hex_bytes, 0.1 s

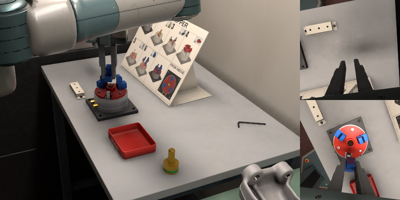R -129 580 1238, 1 100 0, 100 -1 -10, 23. L -207 589 1548, 0 100 0, -39 0 92, 22. Base. Camera 735, 1 48 88, 100 -1 0

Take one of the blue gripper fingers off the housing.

7838488CD800800800FFF800800800800800800D39800800800
